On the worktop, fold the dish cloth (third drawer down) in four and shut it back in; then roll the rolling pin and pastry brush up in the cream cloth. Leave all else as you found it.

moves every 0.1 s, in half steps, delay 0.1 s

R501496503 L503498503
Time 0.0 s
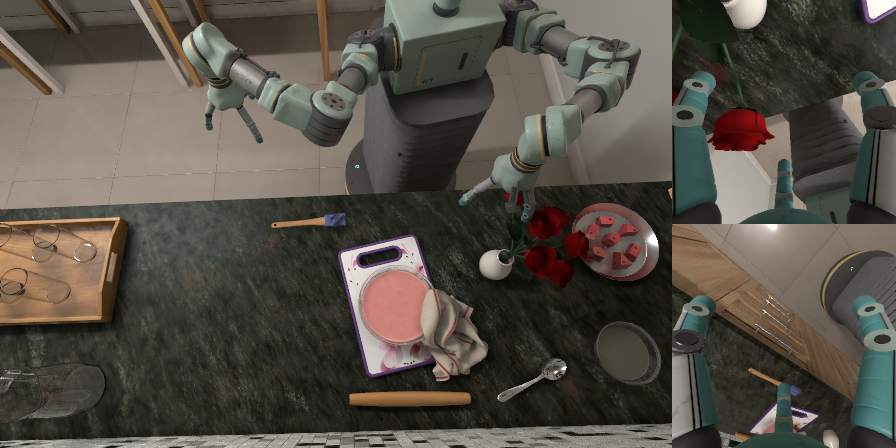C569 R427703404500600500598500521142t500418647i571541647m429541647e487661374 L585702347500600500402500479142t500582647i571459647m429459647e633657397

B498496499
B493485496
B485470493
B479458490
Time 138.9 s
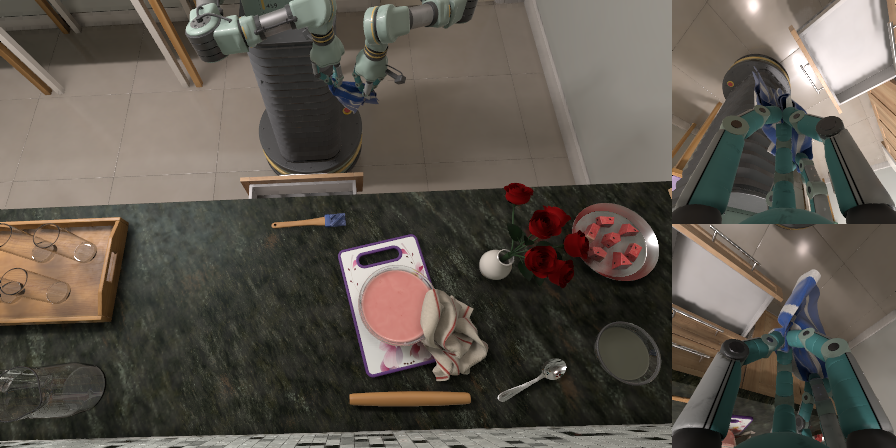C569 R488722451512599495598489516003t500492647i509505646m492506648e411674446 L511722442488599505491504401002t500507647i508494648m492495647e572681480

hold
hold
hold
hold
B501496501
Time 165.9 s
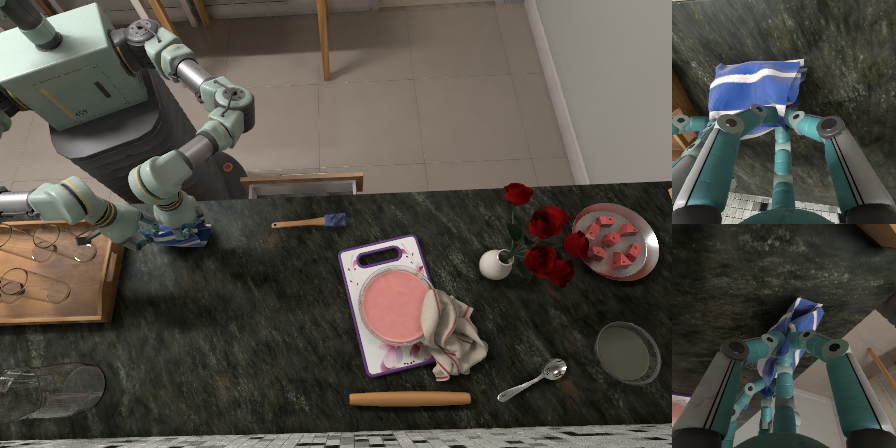C569 R369718331513599503500497600002t500492647i508506645m492506646e291666336 L393718338487599496586513549004t500506646i510493646m490493647e429684400

R419428584502486501500 L417428596500486500500
R420430582502486501500 L417432594500486500500
R425436576502486501500 L425436586502488501500e493470497
R435444567502488501500 L433444577502490501500e488470493
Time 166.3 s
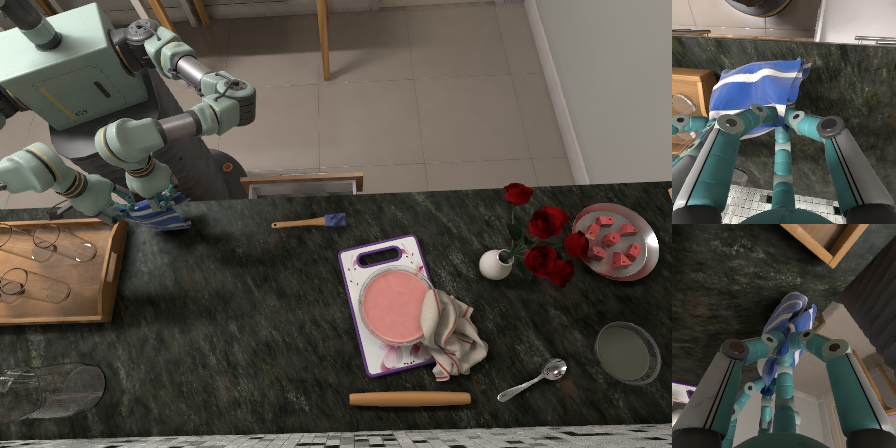C569 R357707344513599504492497600002t500492647i507506645m492506646e280658336 L380707352487599495582513556004t500506646i510493646m491493647e430680401

R450458551 L449456559502492501500
R464470535499494502500 L464470542502494501500
R479484520 L480482524
hold
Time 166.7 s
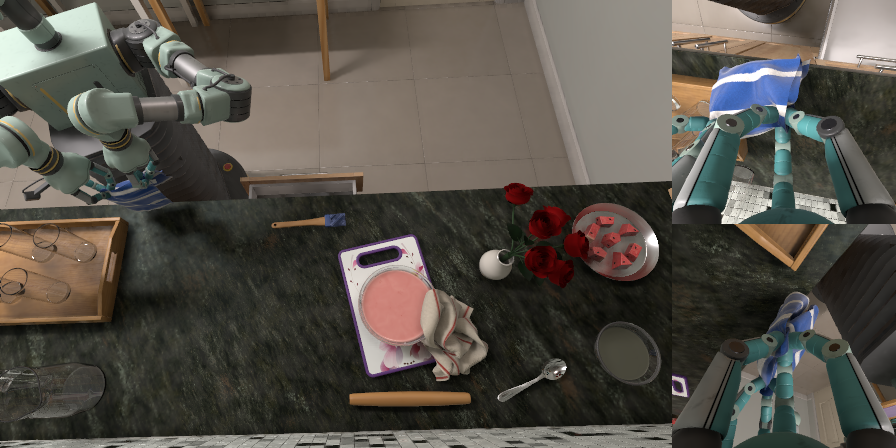C569 R348700353513599505487496599002t500492647i507506645m492506646e273654336 L371700362488599495579513560004t500506646i510493646m491493647e428676401

R496496505
hold
hold
hold
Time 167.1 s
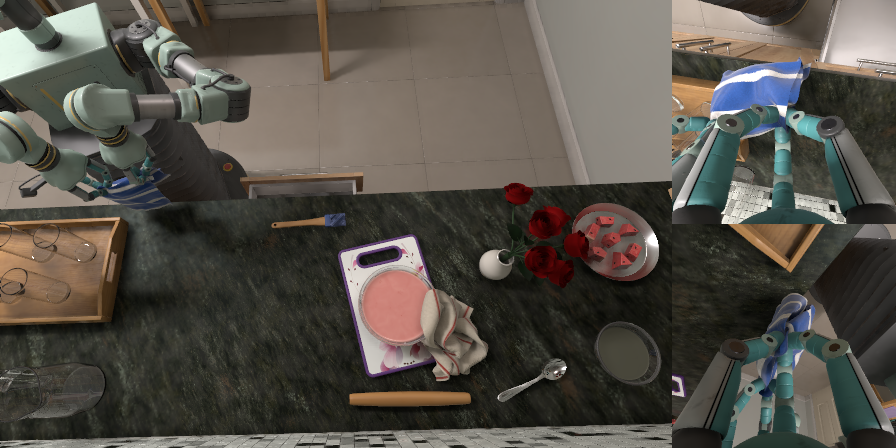C569 R347699354512599505486497599002t500492647i507506645m492506646e272653337 L370699364487599495579513560004t500506646i510493646m491493647e428675400

hold
hold
hold
hold
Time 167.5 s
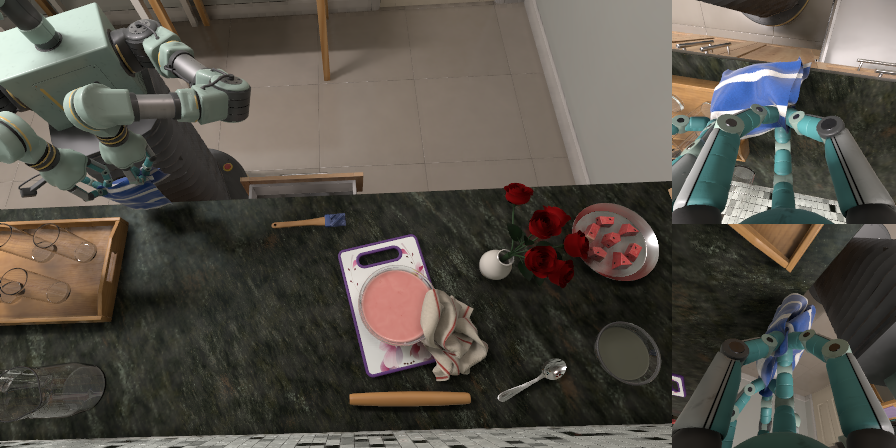C569 R347699354512599505486497599002t500492647i507506645m492506646e272653337 L370699364487599495579513560004t500506646i510493646m491493647e428675400

hold
hold
B498503499
B492509496
B484517491
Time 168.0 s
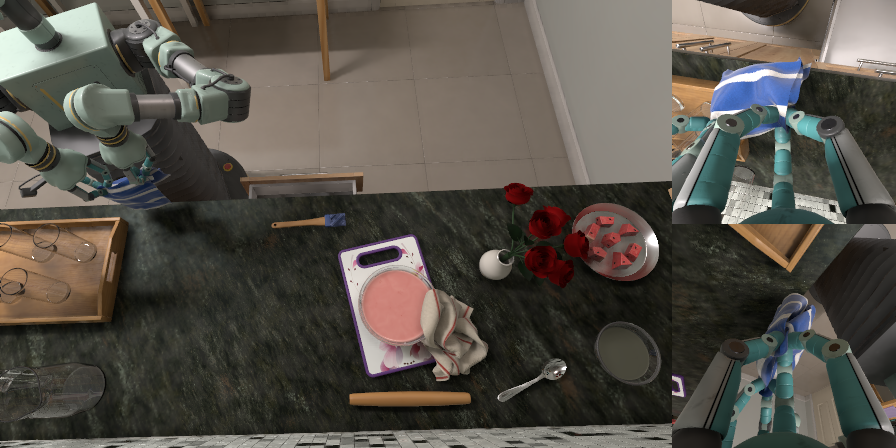C569 R347699354512599505486497599002t500492647i507506645m492506646e272653337 L370699364487599495579513560004t500506646i510493646m491493647e428675400

R502494512500500500500 B476526487
B469534484
B463541481
B458546478
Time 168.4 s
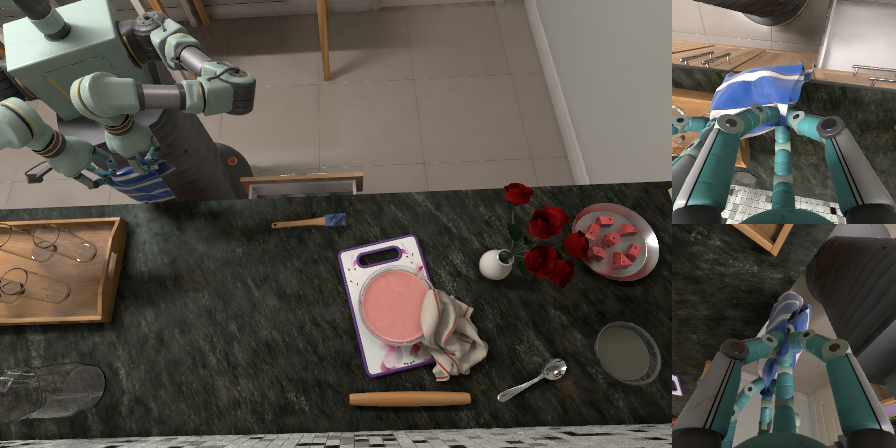C569 R350699367513599505490496599002t500492647i507506645m492506646e275653356 L373699376487599496581513557004t500506646i510493646m491493647e434675412

B456549476
B454551476
B454552475
B454552475
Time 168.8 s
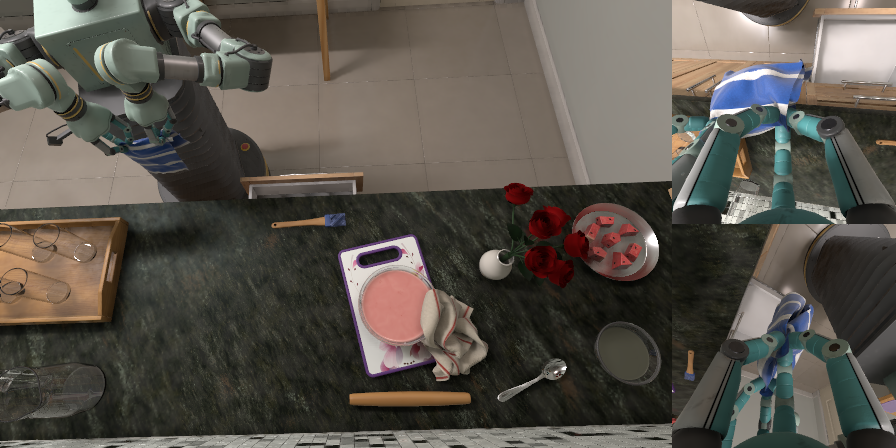C569 R355699387513599504496496600002t500492647i507506645m492506646e279653377 L379699394487599497584513552004t500506646i510493646m491493647e440675424

B456549477
B459545479
B464539481
B470533484
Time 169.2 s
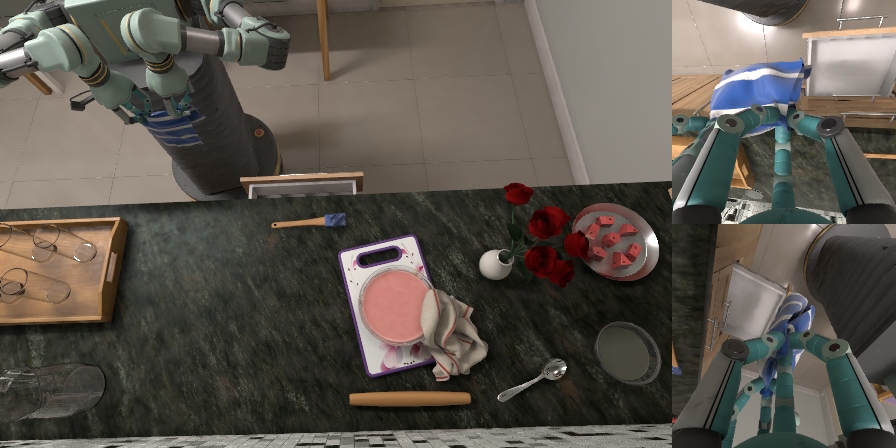C569 R364699409513599503503496600002t500492647i508506645m492506646e287653403 L388699414486599497588513546004t500506646i510493646m490493647e450675440

R493500495 B477525488
B484517492
B492509496
B498506498
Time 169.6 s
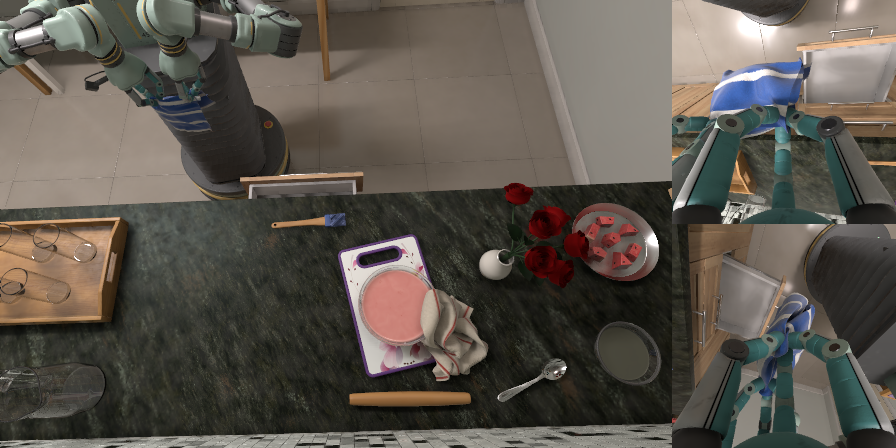C569 R368699420513599503507496600002t500492647i508506645m492506646e291653418 L393699425486599498589513543004t500506646i510493646m490493647e456675448

B500510498
B498519496
B497530493
B496539491
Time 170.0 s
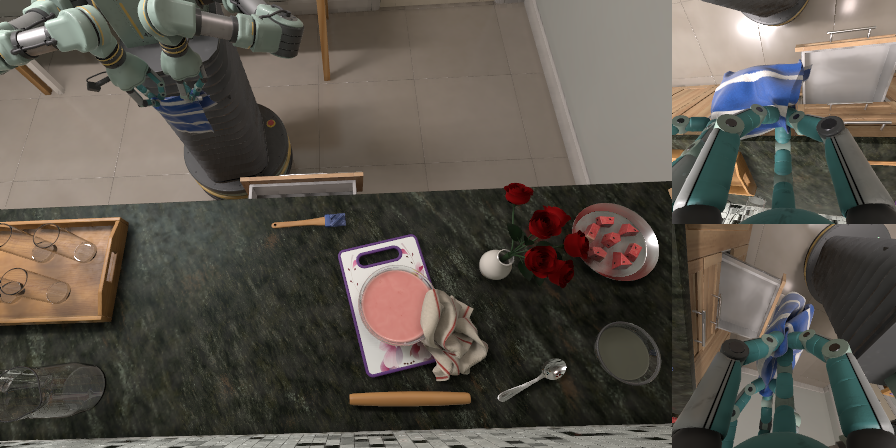C569 R370700420514599503508496600002t500492647i508506645m492506646e294653420 L394699424487599499590512543004t500506646i510492646m490493647e460675449

B496547490
B495554489
B495560488
B494564486
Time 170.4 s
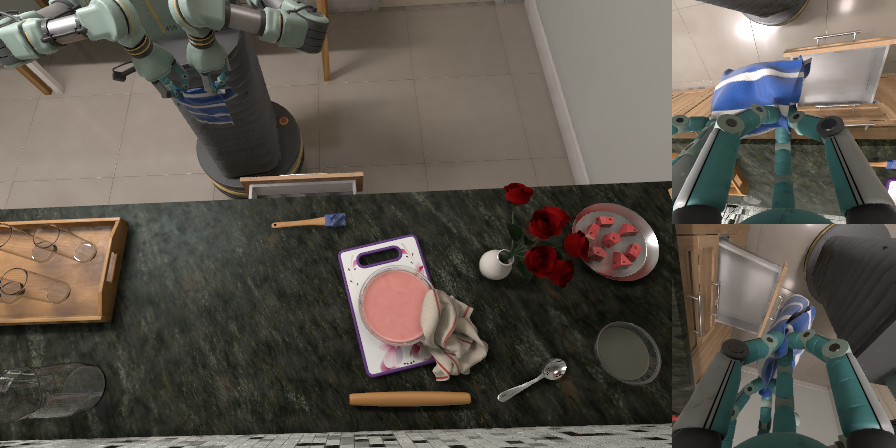C569 R386699426513599502510496599002t500492647i507506645m492506646e310653427 L411699430486599498591513540004t500506646i510492646m490493647e476675452

B494567486
B494569485
B494569486
B494568486
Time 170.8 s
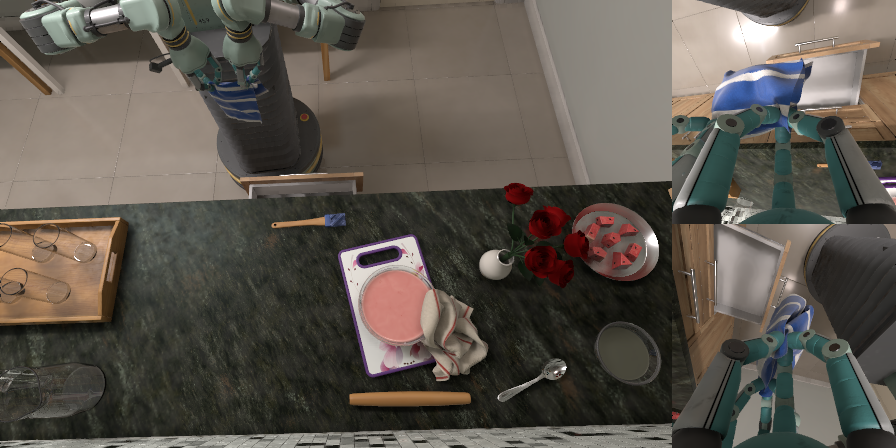C569 R409699432513599502514496599002t500492647i507506645m492506646e332653436 L433699434486599499592513536004t500506646i510492646m490493647e499675454

B494566486
B495562486
B495556488
B495549490
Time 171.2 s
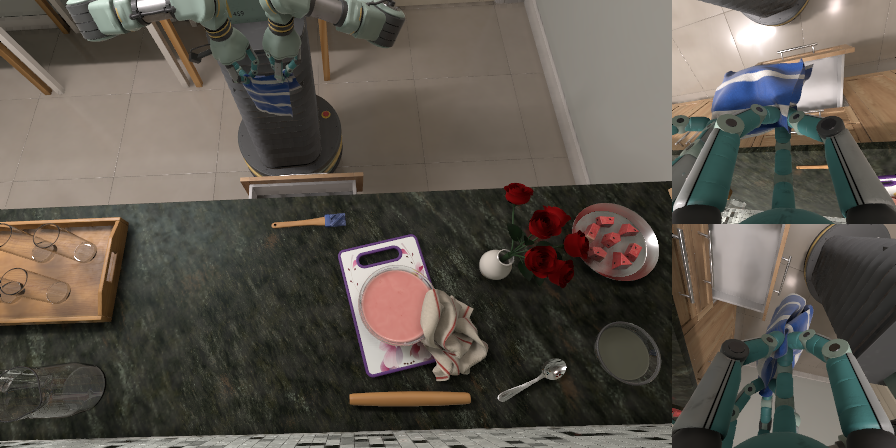C569 R432699437513599501518496598002t500492647i507506645m492506646e355653444 L457699438486599500594513532004t500506646i510492646m490493647e523675455

B496542491
B497534493
B498525495
B498515497
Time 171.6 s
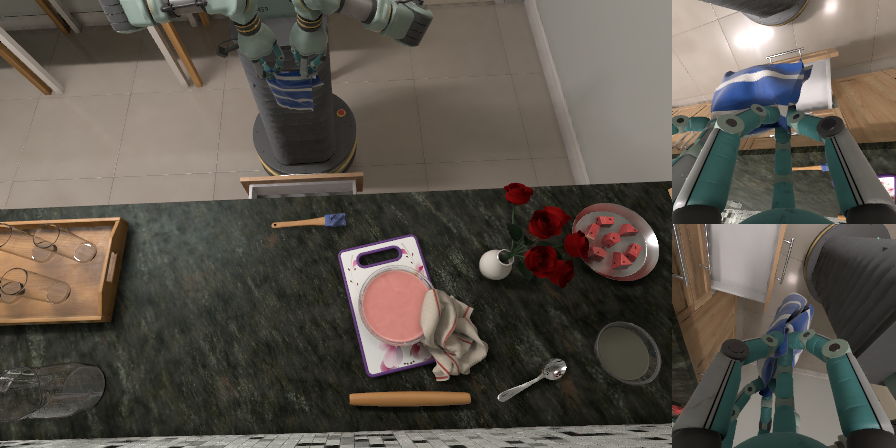C569 R447699440513599501521496598002t500492647i507506645m492506646e370653449 L472699441486599500594513530004t500506646i510492646m490493647e538675455

hold
hold
hold
hold
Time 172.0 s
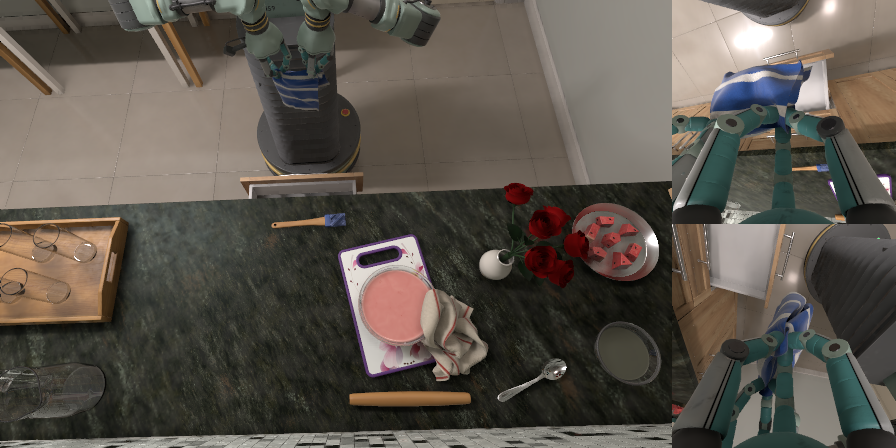C569 R450699440513599501521496598002t500492647i507506645m492506646e373653450 L475699441486599500595513530004t500506646i510492646m490493647e541675455

hold
hold
hold
hold
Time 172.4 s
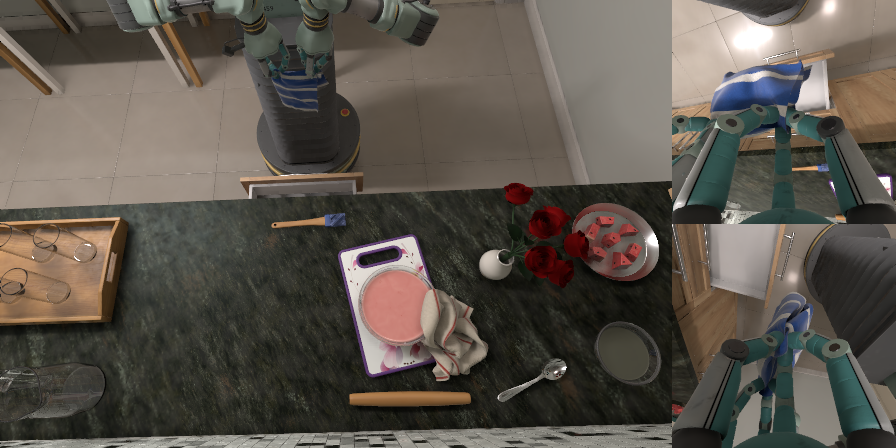C569 R450699440513599501521496598002t500492647i507506645m492506646e374653450 L475699441486599500595513530004t500506646i510492646m490493647e541675456

hold
hold
R499502502 L499502502
R499514502e501518498 L499514502e500518500
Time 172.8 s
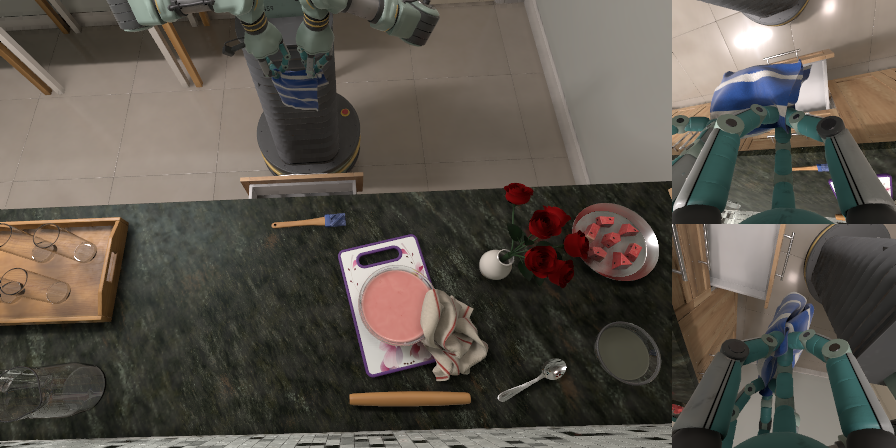C569 R450699440513599501521496598002t500492647i507506645m492506646e374653450 L475699441486599500595513530004t500506646i510492646m490493647e542675456

R499530502e501536498 L499530502e500534500
R499548504e501552498 L499548502e500552500
R499562502e501564496 L499562502e501564498
R499562502e501564498 L499562502e501564498
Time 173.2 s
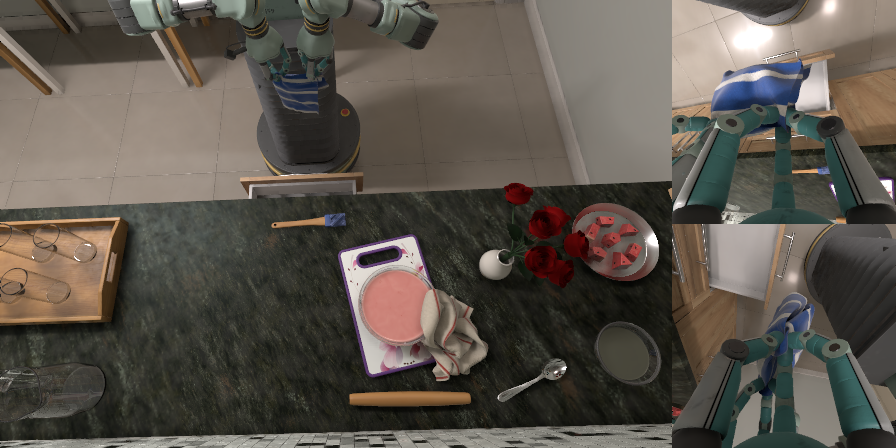C569 R450703440513599501521496598002t500492647i507506645m492506646e374657449 L475703441486599500595513530004t500506646i510492646m490493647e542679455

R499562502e501564498 L500562504e500564500
R499560504e501564498 L500560504e500564500
R499558504e501562498 L499558504e500562500
R499554504e501560498 L499554504e500558500
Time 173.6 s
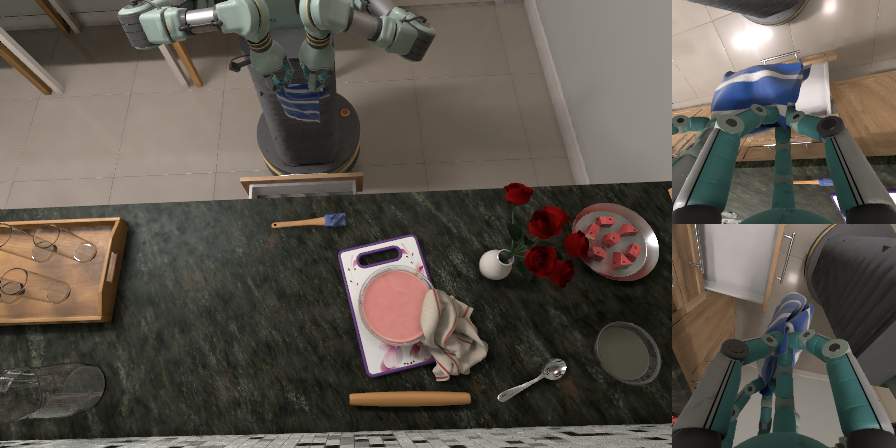C569 R450713440513599501521496598002t500492647i507506645m492506646e374667449 L475713441486599500595513530004t500506646i510492646m490493647e542689455

R499554502e501558498 L499554502e500556500
R499550502e501556498 L499550502e500554500
R499550502e501556498 L499550502e500554500
R499548502e500554500 L499548502e500552500
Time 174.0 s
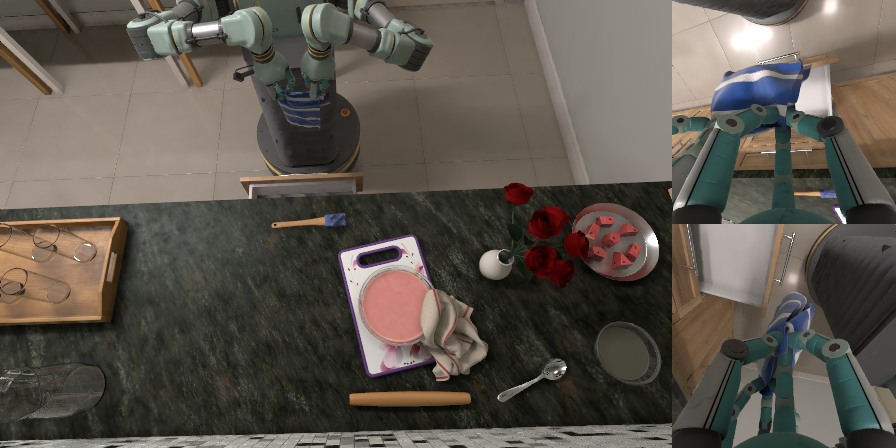C569 R450722440513599501521496598002t500492647i507506645m492506646e373676449 L475722441486599500595513530004t500506646i510492646m490493647e542698455

R499544502e502552501 L499544502e498550499
R499532502e503542503 L499532502e497538501
hold
R499506504
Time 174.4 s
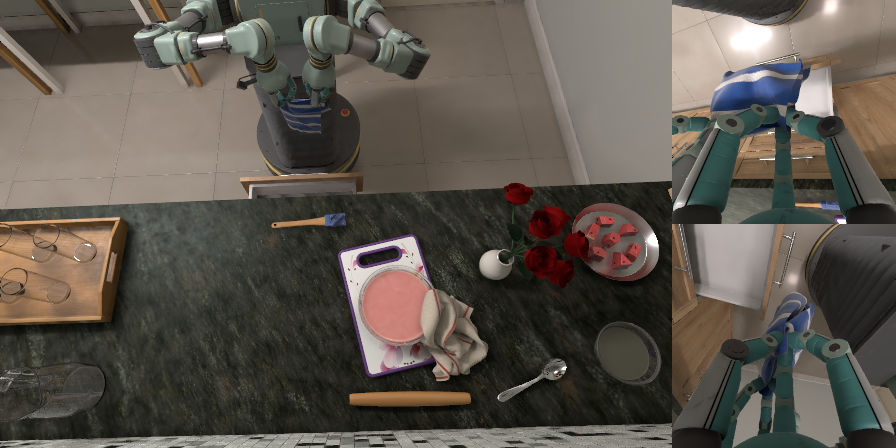C569 R450730440513599501521496598002t500492647i507506645m492506646e374683449 L475730441486599500595513530004t500506646i510492646m490493647e542706455

R499500504
hold
hold
hold
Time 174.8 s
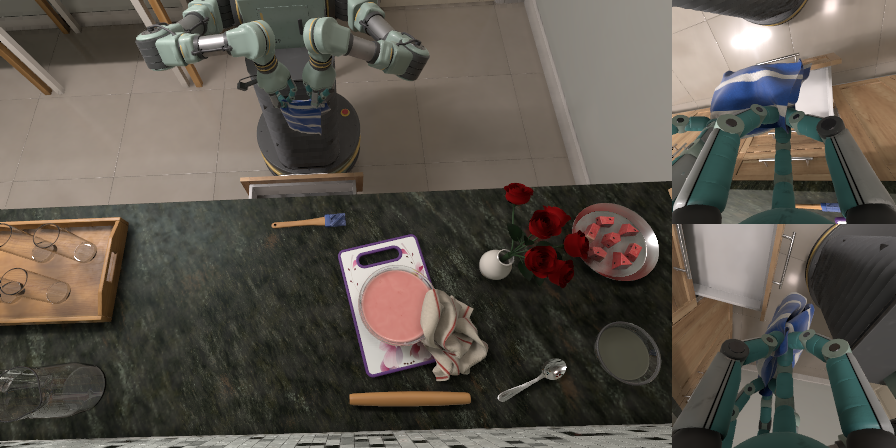C569 R450731440513599501521496598002t500492647i507506645m492506646e374685450 L475730441486599500595513529004t500506646i510492646m490493647e541707456

hold
hold
hold
R497510503 L497510503
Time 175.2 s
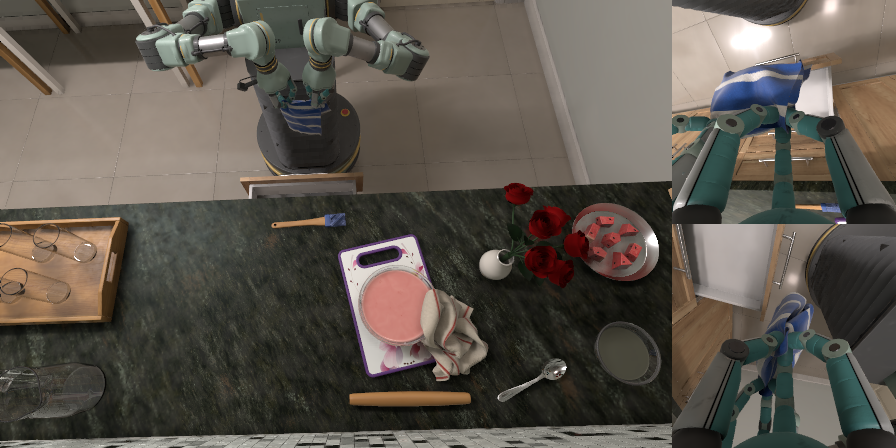C569 R450731440513599501521496598002t500492647i507506645m492506646e374685450 L475731441486599500595513530004t500506646i510492646m490493647e541707456

R492526503 L494526504
R486558503 L486558503
R480586503 L479588505
R473620504500502500500 L473620504
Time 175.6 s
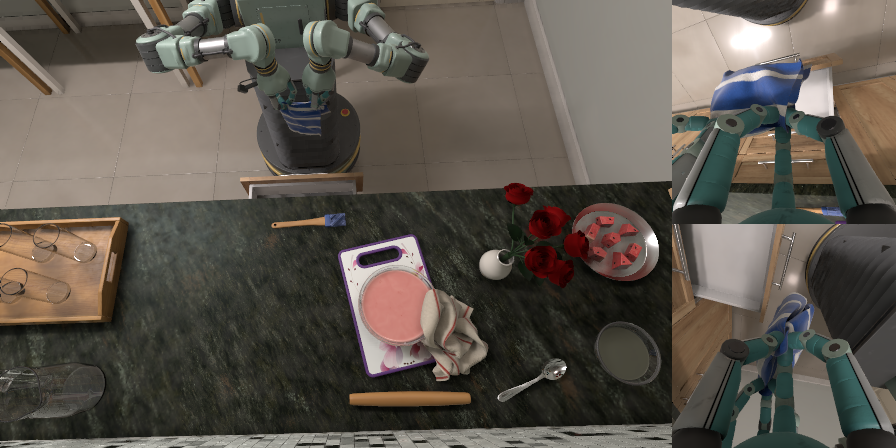C569 R449734440513599501521496598002t500492647i507506645m492506646e373687449 L474734441486599500595513530004t500506646i510492646m490493647e541710455

R467642506 L467644506500502500500
R465656508 L465658508
R465662508 L463664507
R465662506500502500500 L464662505
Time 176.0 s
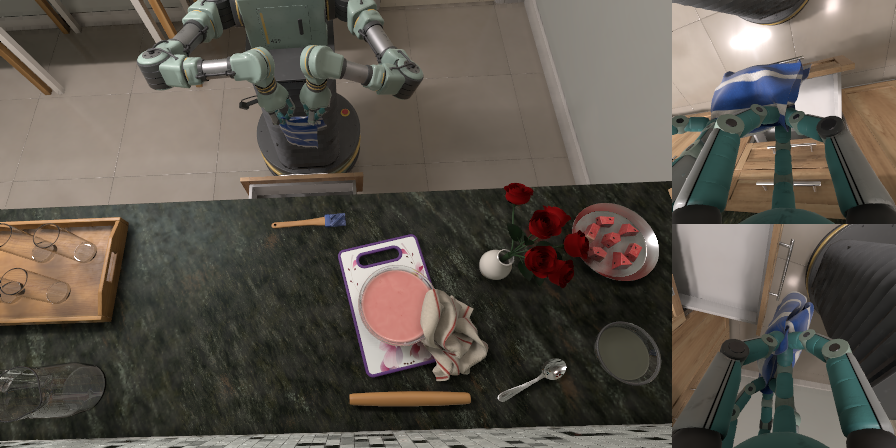C569 R445755440513599501522496597002t500492647i507506645m492506646e367700446 L470754441486599500595513529004t500506646i510492646m490493647e540726453

R468662500 L466660499
R472656489 L472654489497502501500
R479648472 L479648472
R487638456 L488638454e484592524
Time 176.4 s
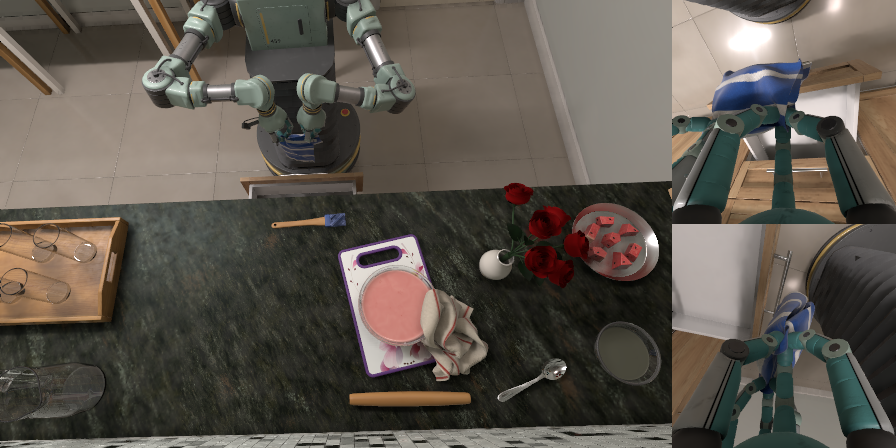C569 R440780440513599501523496597002t500492647i507506645m492506646e362717444 L464780441486599500595513529004t500506646i510493646m490493647e537744455

R494628439498500499500 L494630439
R498620428496500499500 L500620429
R501612423494500500500 L502614423494500500500
R500604418489500500500 L504604420489500500500e477536508
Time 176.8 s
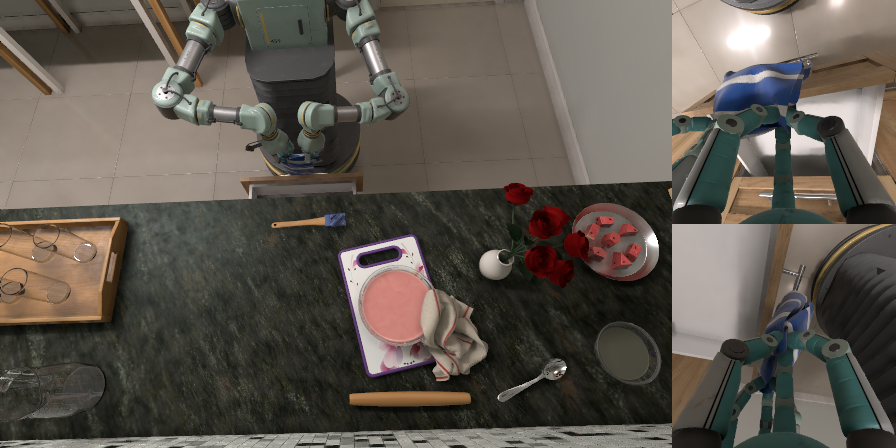C569 R438801432514599501523496597002t500492647i507506645m492506646e362730445 L463801433486599500595513528004t500506646i510493646m490493647e535757458

R500596418487500499500 L503596417487500499500e474530505
R500590418485500500500 L503590417485500500500e471524502
R500586418483502500500 L503586417483500500500e468520498
R501582416483502500500 L503582417483500500500e465520497
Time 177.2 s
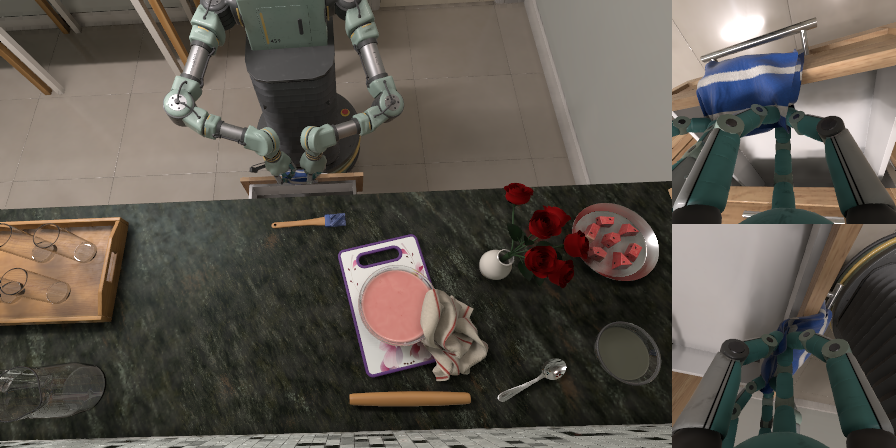C569 R438817419514599496523501597002t500492647i507506645m492506646e366740445 L463817419486599495595515527004t500506646i510493646m490493647e531762459

R502578415483500500500 L503576415483500500500
R502572413483500500500 L504572413483500500500
R502566413483500500500 L503566411483500500500e445514491
R501560410483500500500 L504560409483498500500e438508488
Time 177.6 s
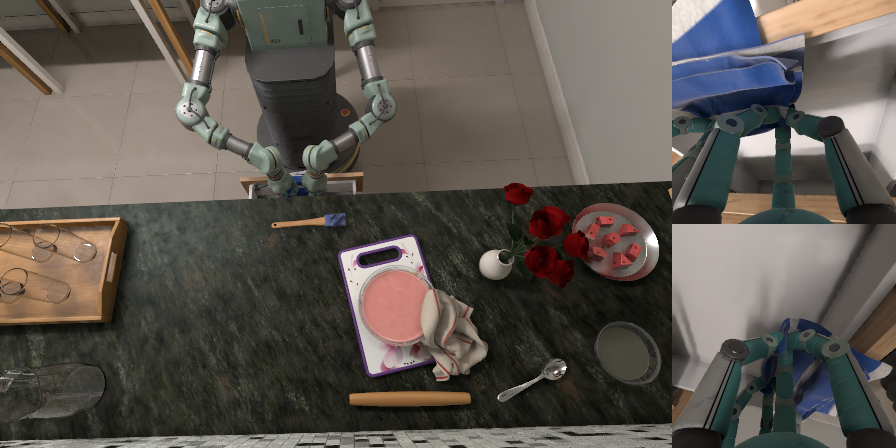C569 R439830405514598488523509597002t500492647i507506645m492506646e373748445 L463830406486598487595517526004t500506646i510493646m490493647e525766459

R501558412483500500500 L504556409483498500500
R502554415485500500500 L502552415485500500500
R502552423487500499500 L501552423487500499500
R502548441489500500500 L502548441489500500500
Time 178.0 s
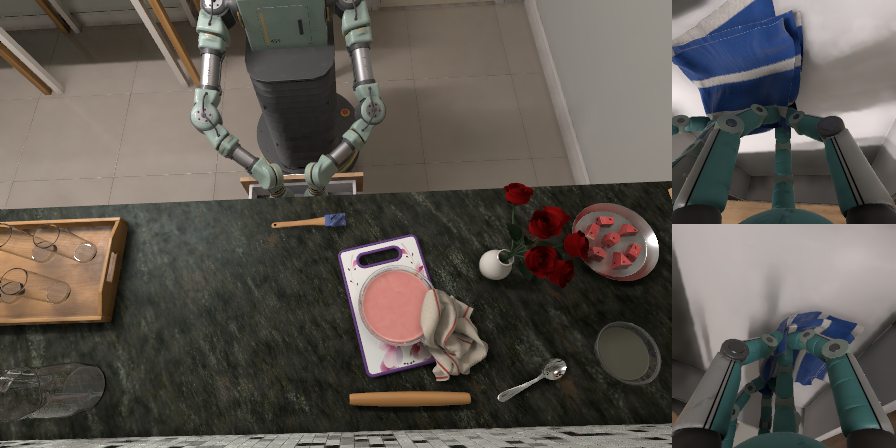C569 R439840391514597480523517596002t500492647i507506645m492506646e382755446 L464840391486597479595519525004t500506646i510493646m490493647e515767457

R501544455 L502542458492500499500
R500532474494500500500 L501532475
R499522487t500525483i474483478 L501522487t500476483i472518477m531519474
Rt500515489i483488486m520487484 Lt500486489i481513485m522514483
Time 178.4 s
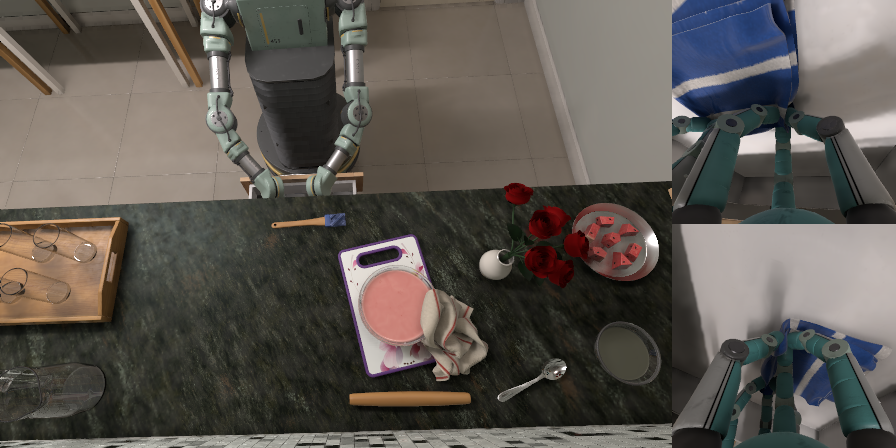C569 R440847382515596476523521595002t500492647i507506645m492506646e392761447 L464847382487596475595519524004t500506646i510493646m490493647e504769456

Rt500495497i502499497m500499496 Lt500507497i499502496m502502495
Rt500481500i516507501m485507500 Lt500518500i513494501m487493500
Rt500479501i519510503m482510501 Lt500522501i516491502m484490501
Rt500483502i517510504m483510503 Lt500518502i516491503m483490502
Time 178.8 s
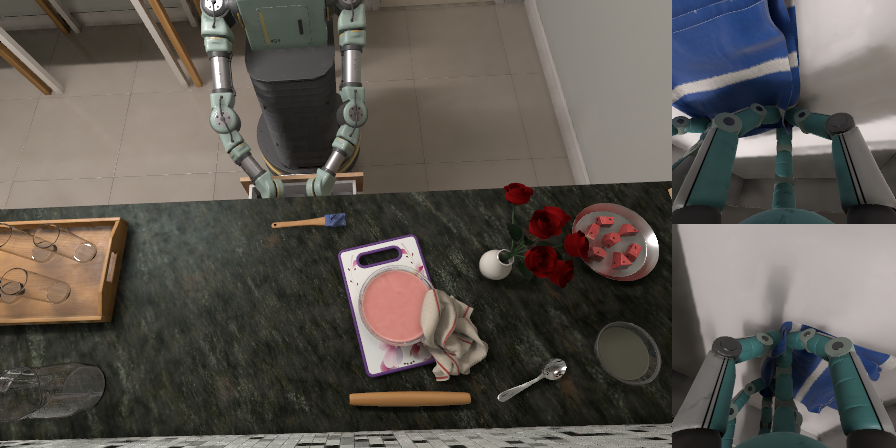C569 R439849381515596475523521595009t500486645i510506643m490506644e394762448 L464849382487596474595519524010t500513645i512493644m489494644e502769457

Rt500494501i508505502m492505502 Lt500508501i507496501m492496501
Ri507504502m498501501 Li503499500m498499500
Rt500501500i506504502 Li501500500
R500494506i507504502 L500490504
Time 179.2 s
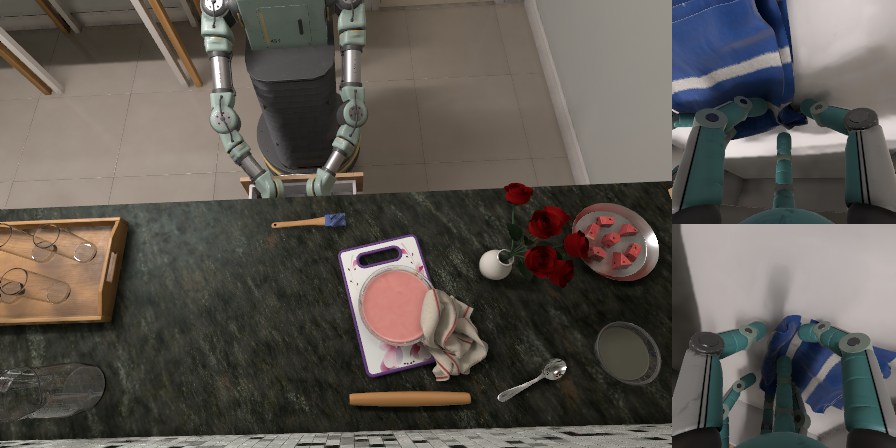C569 R439849381515596475523522595040t500470647i522513645m475515647e394762448 L464849382487596474595519524042t500528646i525485647m474485647e502769457

R499484508502502501500 L502482507502500501500t500502501i500501500
R497466514504502500500i507504502 L502462512504500501500i499500500
R494444519506500500500i505504502 L503444519506500500500t500500499
R492422531509500499500i501501501 L505422530508500501500t500499499
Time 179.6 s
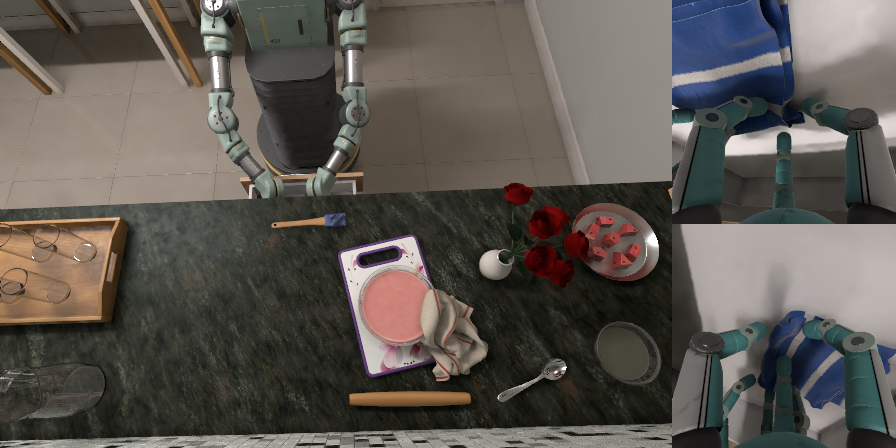C569 R439846382514596476523520595044t500471647i528516647m475514647e392761447 L464846382487596475595519524043t500530647i525486647m475485646e504768456

R489410545513500501500i497498500 L510410545513500501500
R485402561515500500500i496498499 L515402564515500500500
R479400574517500500500i497498499 L519402576517500500500
R477408579517500500500i498499499 L520410581517500500500
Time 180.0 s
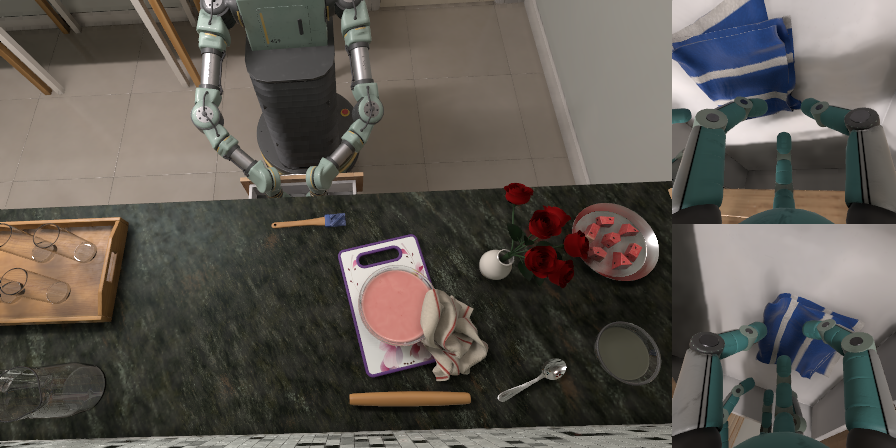C569 R438833388514597482523515596043t500471647i526515647m475514647e382752445 L466833389487597481595518525042t500529646i524485647m475485646e515763455

R477420575517500500500 L519420576517500500500
R483440560514500501500 L514438562514500501500i501500500
R487458542511500500500 L511456543511500500500
R492474525 L505476526
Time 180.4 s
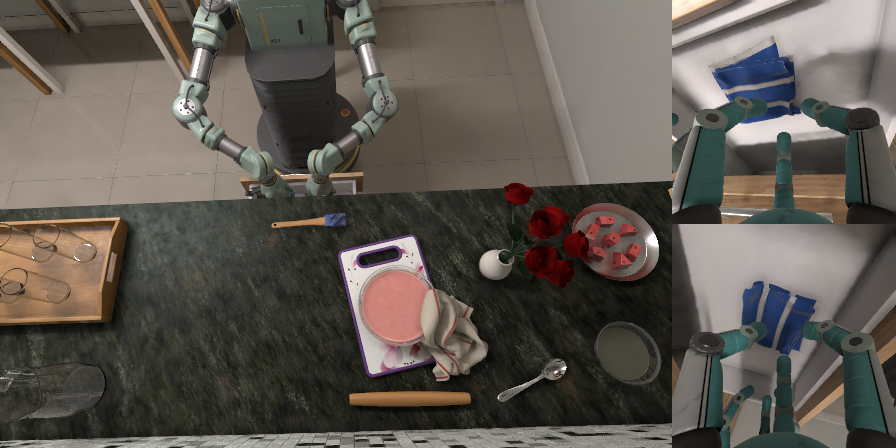C569 R434822399514598489523507597042t500471647i525515647m475514647e371743444 L468821400486598489595516527042t500529646i525485647m475485646e527758455

R495486513
L500494506
hold
hold
hold
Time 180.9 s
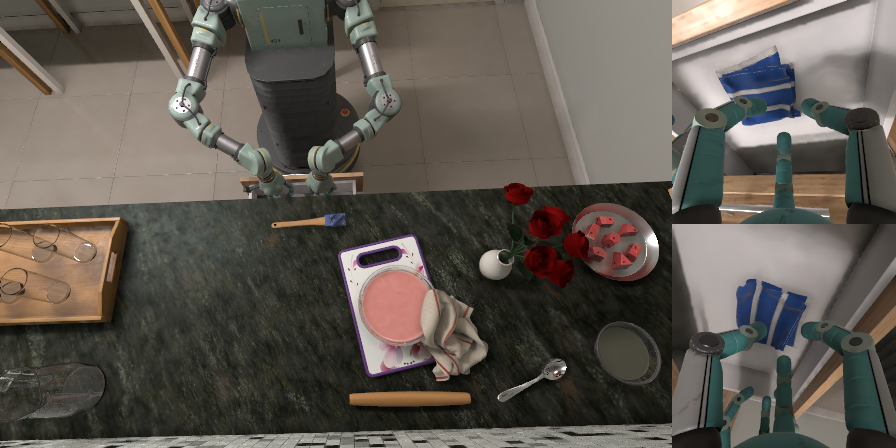C569 R434820401514599492524505597042t500471647i525515647m475514647e369741444 L469820402487599491595515527042t500529646i525485647m475485646e529756455

hold
hold
R502498501 L502498501
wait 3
R501496503
hold
hold
R497496507499502502500t500506500i496497500m505497500 L500496504
R493494517501508503500 L502494505500502500500
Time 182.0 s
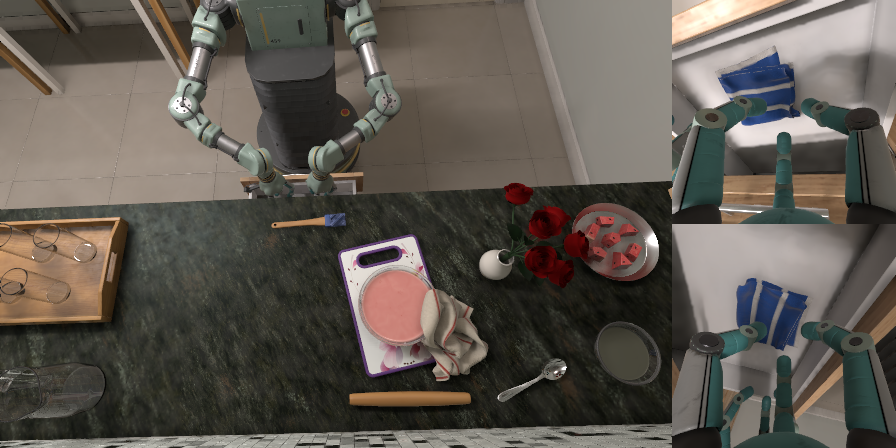C569 R434819401514599492524505597042t500471647i525515647m475514647e369741444 L469820402487599491595515527042t500529646i525485647m475485646e529756455

R486492531500516504500t500506500i496498500m506497500 L504490510500506500500
R480488546502526505500t500506500i495498500m506497500 L507486514501508498500
R471484562503536508500t500506500i495498500m506497500 L510482517501512496500
R466482575503542510500t500506500i496497500m506497499 L513478522501514496500
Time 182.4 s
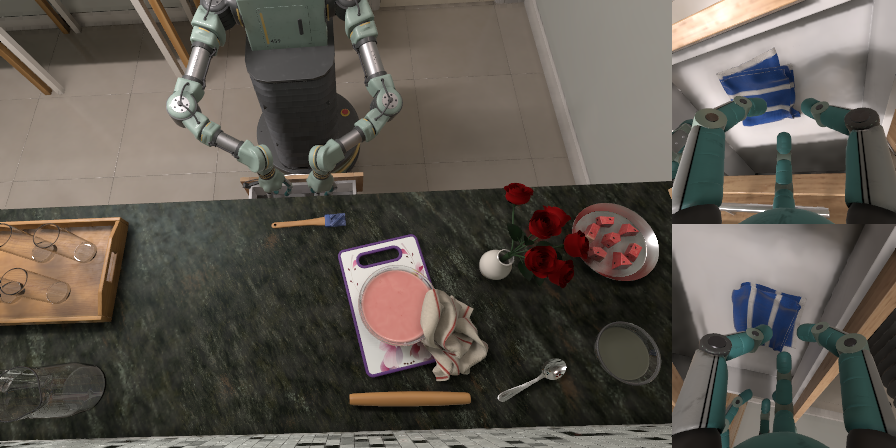C569 R432819405512599491530505595029t500478647i521512647m481511647e367740445 L469819403486599491596515525042t500529646i525485647m475485646e530755455

R463482582503546510500t500506500i496497500m506496499 L518474526501518496500
R461484588503548510500t500506500i496497500m505497500 L520470532502520494500
R459490591504550506500t500506500i495498500m504497500 L523466535502522494500
R458496595504550501500t500506500i495498500m505497500 L524464537503524493500
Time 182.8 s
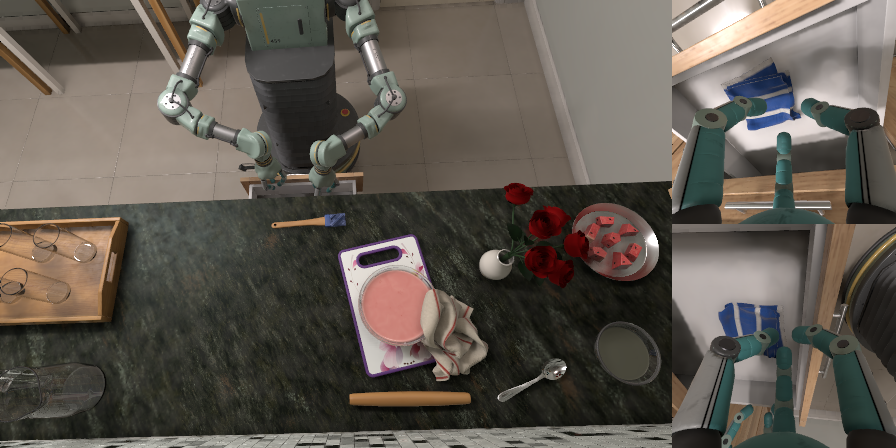C569 R426816418504599490554506584013t500487647i515508647m488507647e359739447 L472815407488599493598513516042t500529646i525485647m475485646e534752456

R456506601503550497500t500506500i495497500m505497500 L524462537503526493500
R454514604502550494500t500506500i495497500m505497500e436528537 L526462538503526493500
R458528601500546489500i495497500m505497500e437540544 L523462539502526494500
R463544588496540488500i495497499 L525464540502526494500
